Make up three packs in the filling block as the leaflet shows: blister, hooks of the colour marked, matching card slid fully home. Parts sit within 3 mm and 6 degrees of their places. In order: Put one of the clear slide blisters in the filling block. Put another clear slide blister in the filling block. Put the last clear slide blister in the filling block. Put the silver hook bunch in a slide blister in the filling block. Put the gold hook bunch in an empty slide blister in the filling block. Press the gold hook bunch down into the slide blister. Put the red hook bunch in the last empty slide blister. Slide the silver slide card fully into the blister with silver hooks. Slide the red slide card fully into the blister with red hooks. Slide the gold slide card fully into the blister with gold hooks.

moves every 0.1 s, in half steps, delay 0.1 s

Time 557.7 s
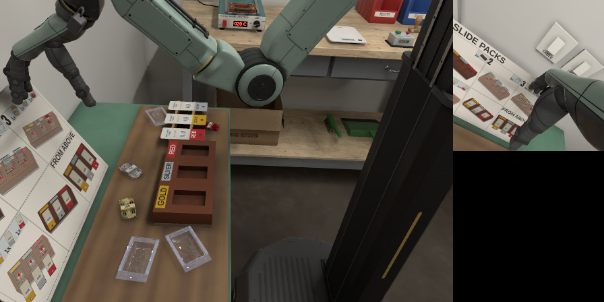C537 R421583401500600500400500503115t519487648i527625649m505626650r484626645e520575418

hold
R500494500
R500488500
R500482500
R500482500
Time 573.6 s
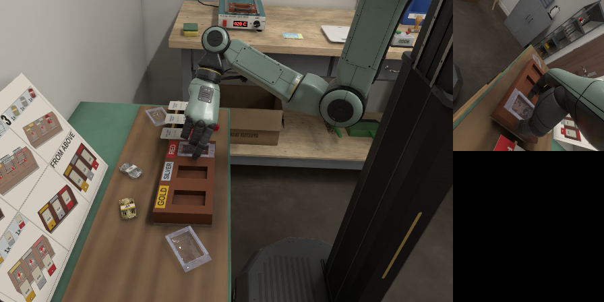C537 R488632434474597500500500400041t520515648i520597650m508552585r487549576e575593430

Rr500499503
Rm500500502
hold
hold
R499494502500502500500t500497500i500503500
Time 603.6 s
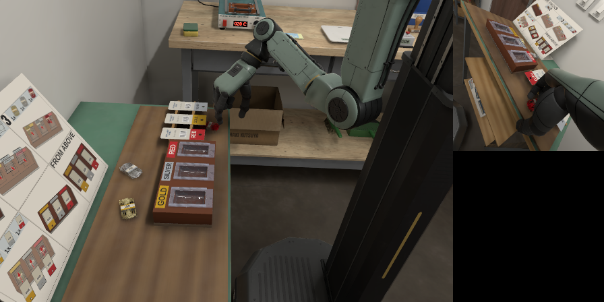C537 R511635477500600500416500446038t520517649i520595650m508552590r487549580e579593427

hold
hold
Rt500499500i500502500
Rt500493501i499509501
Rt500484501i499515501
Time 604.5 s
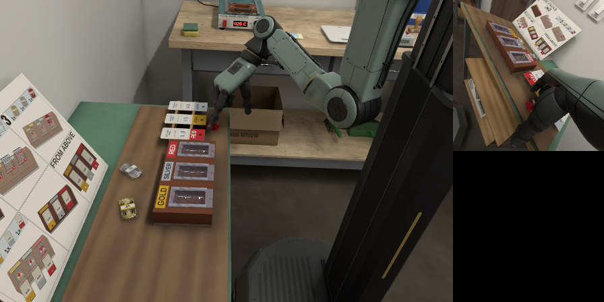C537 R511634478500600500416500446077t519490648i520621650m508552590r487549580e578593427

Ri500504499
hold
hold
R489498489t500503501i500494502
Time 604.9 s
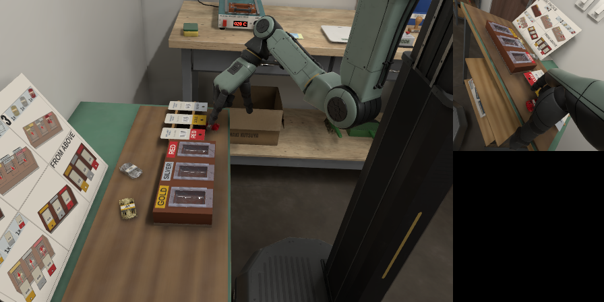C537 R511634478500600500416500446082t519487647i520625648m508552590r487549580e578593427

R474494479500496500500t500506501i500490501
R455492462500492500500t500509501i500490501
R439492449500490500500t500511501i500491500
R426492439500488500500t500511500i500492500
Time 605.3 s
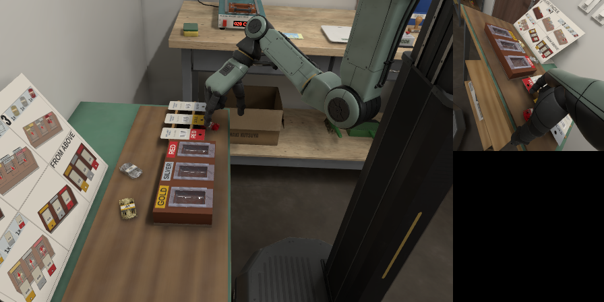C537 R502633470501600500419501442067t519497649i520613650m508552590r487549580e578593428

R419494434499486502500t500511500i500490500
R414496430499484502500t500510500i500490497
R409496426499484502500t500509496i500489491
R408498423497484501500t501510489i500495494
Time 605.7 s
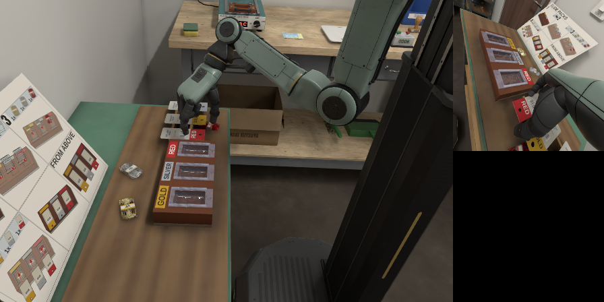C537 R483632454502600501426502433046t519510648i520598646m508552590r487549580e572593433

R408500425497484503500t501507490i500496492
R408502425498484504500t500500499
R409506426498484504500t499500498
R414510430497486503500t499501497
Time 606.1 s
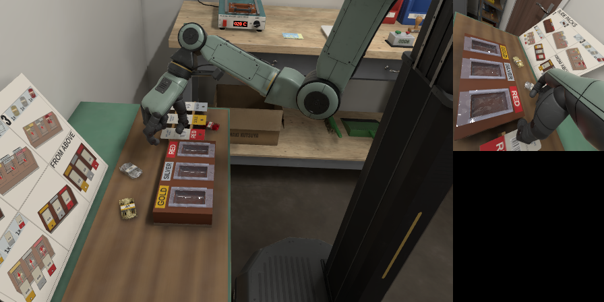C537 R463633437501600501435502424039t520515641i520594639m508552590r487549580e558591436

R423514436497488503500t498503496
R432518444498488504500t500501498
R447522456499490502500
R466518473499494502500
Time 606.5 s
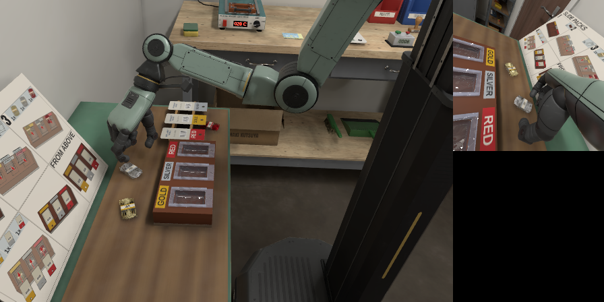C537 R448637425502600500442501418036t519518637i520594638m508552590r487549580e544587436

R482514486
R493508495
hold
hold
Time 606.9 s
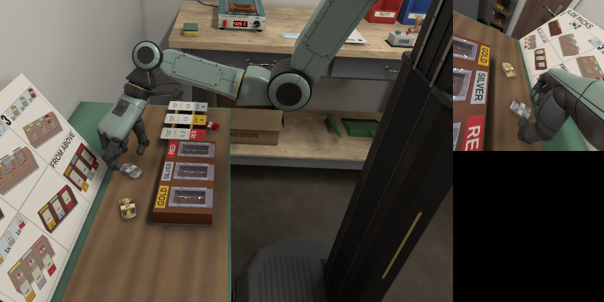C537 R445639423501600500443501418036t520518637i520594638m508552590r487549580e542587435

hold
R502518501500502500500t501502497i501499497
R503536499500504500500t502505492i502496492
R503542499i502496493
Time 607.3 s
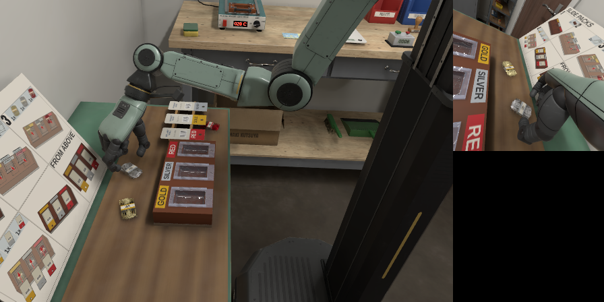C537 R446643423501600500442500419033t521520634i521592635m508552590r487549580e543587435

R503538499t501504495i501495495
R500528500t501503499i501495499
R500516500
R500506500t500502500i500495500
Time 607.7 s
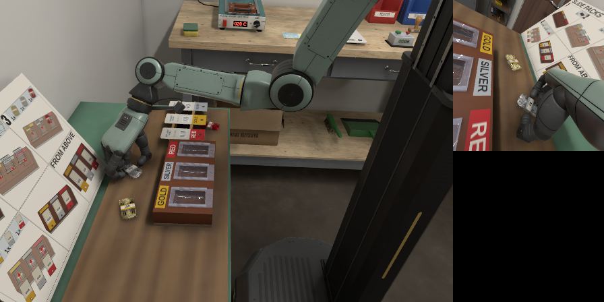C537 R446649423501600500442500419025t522525629i523586630m508552590r487549580e543587435

Ri500495500
Rt500502500
Rt500505500i500496501
Ri500496501
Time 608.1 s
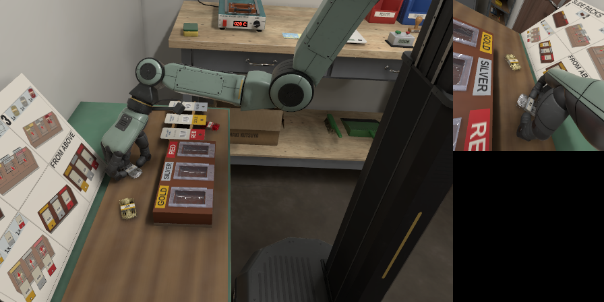C537 R446649423500600500441500419020t522527629i523581630m508552590r487549580e543587435

Rt500504500i500496501
Rt500503500i500496501
Rt500499499i500499500
R502498501t500501499i500499499m500500497r500500497
R502490501m500499496r500500496
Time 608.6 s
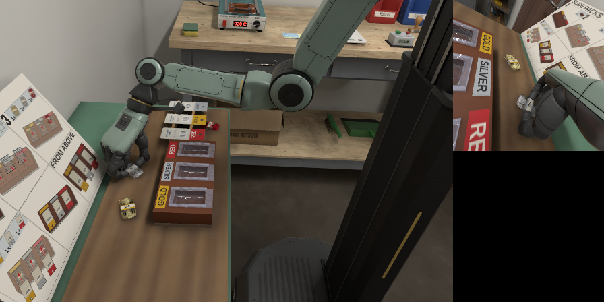C537 R446649423500600500441500419017t522530629i523579630m508552589r487549580e544587435

R500470500t500503499i500498499
R500456500i500497500m500500496r500500497
R500458500r500500497
R500468500m500501497r500501497
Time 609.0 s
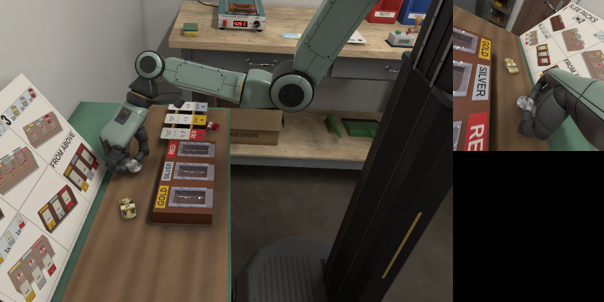C537 R446642423500600500441500419015t522532628i523579630m508552584r487549575e544587435

R500484500500500500500m500501498
hold
R500500500
hold
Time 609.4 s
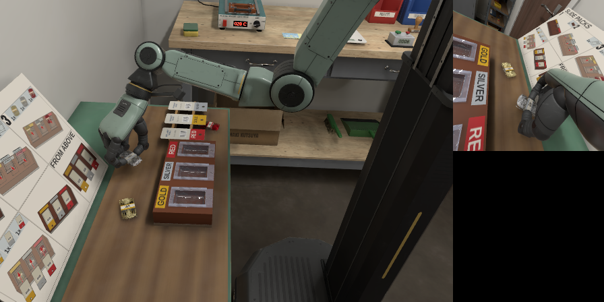C537 R446639423500600500441500419015t522532628i523579631m508553582r487550573e544587435

R502498501
R512494496500496500500
R527488492500488500500
R554482485500476500500
R578480478500466500500
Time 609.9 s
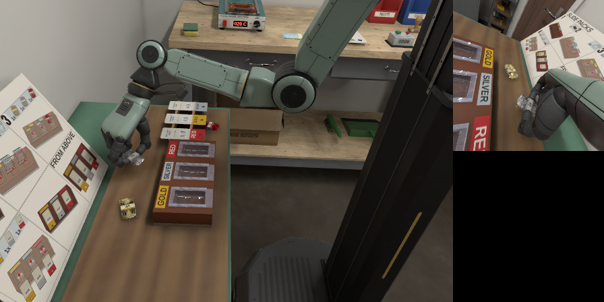C537 R450637422500600500447500415015t522532628i523579631m508553582r487550573e547588435

R598480473498458499500
R605478472499454497500
R605480472499454497500
R596486472499458497500
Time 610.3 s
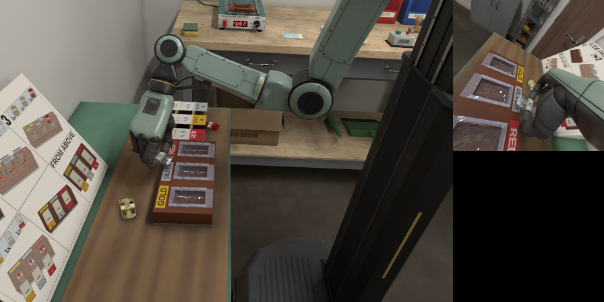C537 R472632416499600500476500403015t522532628i523579631m508553582r487550573e559591432

R574498479499466497500
R551510486500476496500t501500500i501496498r500500499
R526520494
R508524497501496498500
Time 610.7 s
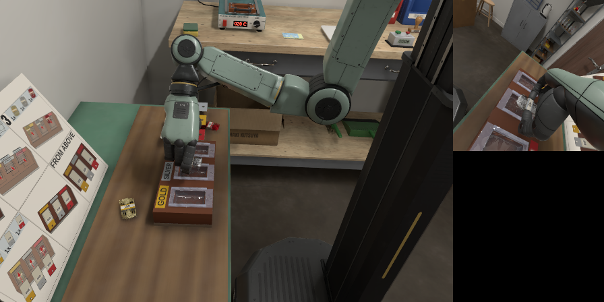C537 R486632412500600500498500400015t523531629i523578630m508553582r487550572e565592431

R501518498
R500510500
R500506500
hold
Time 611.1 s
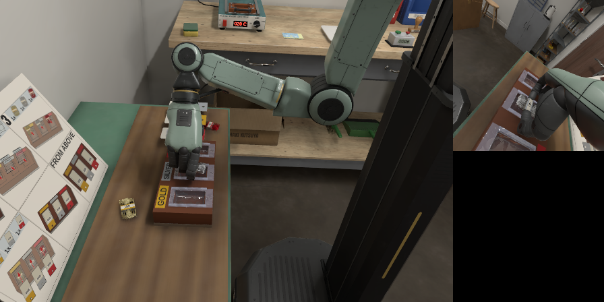C537 R487636412500600500499500400016t523531629i524578630m508553582r487550572e566592431

hold
hold
Ri500499500
Rt501500500i500499500
Rt500499500i500501500
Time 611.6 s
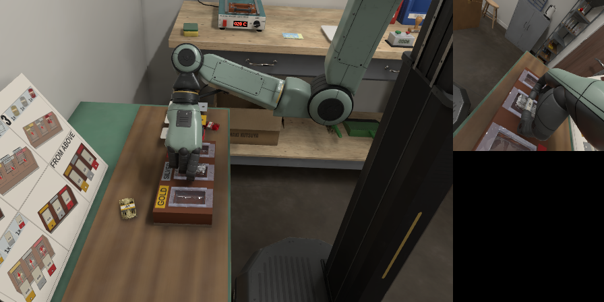C537 R487636412500600500499500400016t523531629i523579630m508553582r487550572e566592431

hold
Rt500498500i500501500
Rt500498500i500501500
Rt500495500i500504500
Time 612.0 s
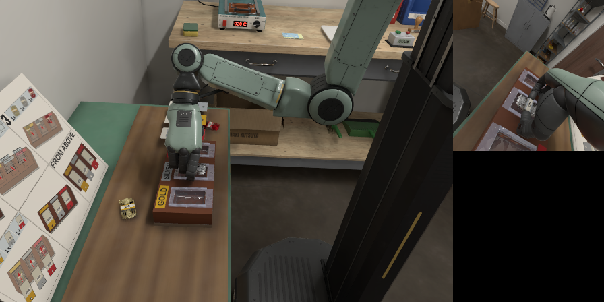C537 R487636412500600500499500400019t523529629i523580630m508553582r487550572e566592431

Rt499497500i499505500m500500502r500499502
Rt499500500m500500505r500499505
Ri499502500m500500506r500499506
Ri500501500m500500505r500500505
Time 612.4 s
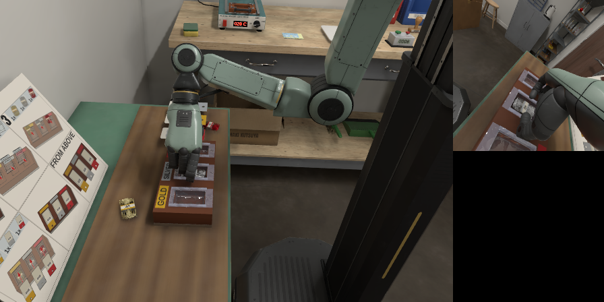C537 R487636412500600500499500400023t522527629i522585630m508553586r487548576e566592431

Rr500500503
Rm500500502
Rr500500501
hold
R500496500500502500500t500497500i500503500
R496488498500504500500t499493503i499507503
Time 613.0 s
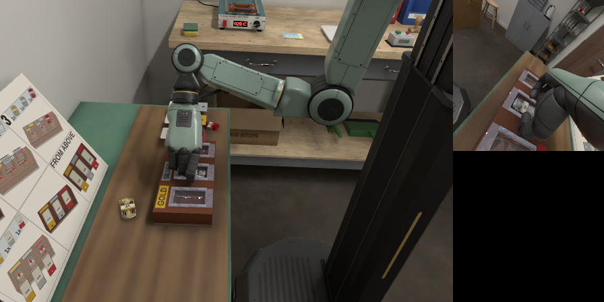C537 R487636412500600500499500400023t522527629i523585630m508553590r487549580e566592431

R485482494502512496500t497491508i497509508
R471476486501528492500t496494507i498506507
R453476476502544490500
R435482469501560487500
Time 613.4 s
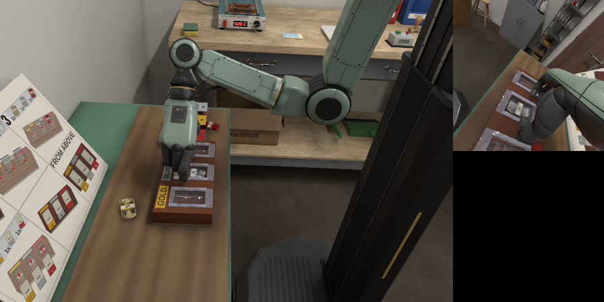C537 R482632410504600501483502401036t519518636i520595638m508553590r487549580e562592431

R425488467499570487500t499500501
R421496465496574490500t502500500
R419504465490574492500
R421514465485574494500
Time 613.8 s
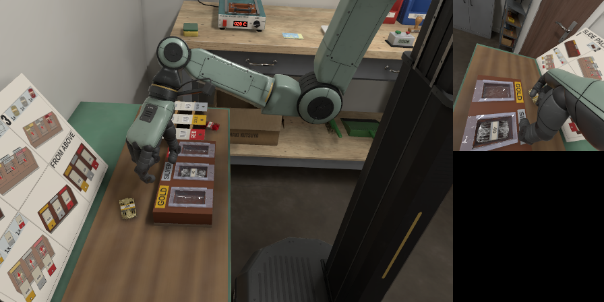C537 R466630402514599494436505423036t519518637i520594638m508553590r487549580e557591429

R431526469486566498500
R446536473487552501500
R463538478488536502500
R482530486494520504500
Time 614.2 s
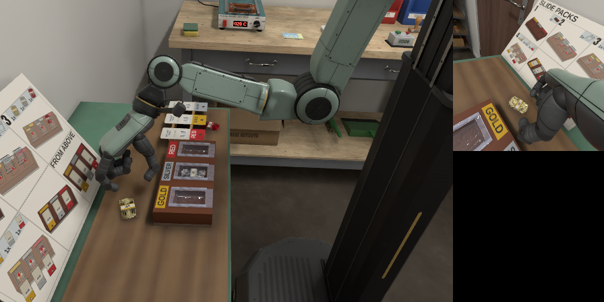C537 R452636394512597478409502458036t520518637i520594638m508553590r487549580e556591428

R496518494498508504500
R500508500
hold
hold
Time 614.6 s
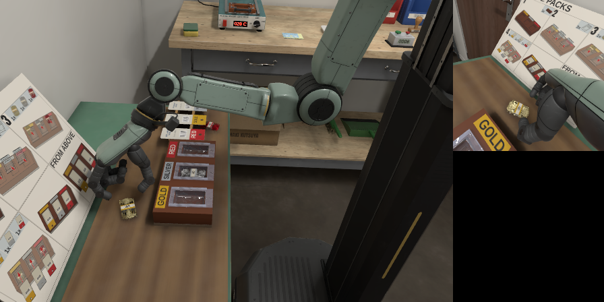C537 R450639393509597476407500464036t520518637i520594638m508553590r487549580e557591428

hold
R502518494t501503494i501497494
R506534490t502505492i502495492
R507540488
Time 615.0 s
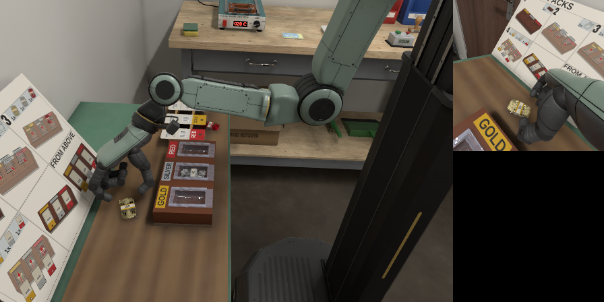C537 R451643392509597476407500463032t521521632i521591633m508553590r487549580e558591428

R504536491t501504497i501496497
R502528494i500496499
R503516497t500503500i500495500
R503508499i500495500
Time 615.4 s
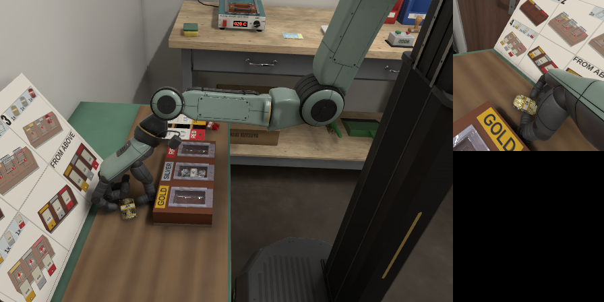C537 R451649390509597476407500464025t522525628i522586630m508553590r487549580e558591427

R501502498t500503500i500496500
Rt500504500i500495500
Rt501504500i501496500
R500502500t500504500i500495500
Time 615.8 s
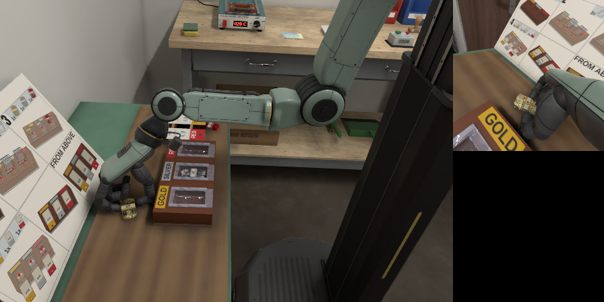C537 R452649390509597476407500464019t522528628i523580630m508553590r487549580e558591427

Rt500504500i500495500
Rt500502500i500500501
Rt500501500i500499499m500500499r500500499
R500496500m500499496r500500497
R500488500t500502500i501496499r500500496
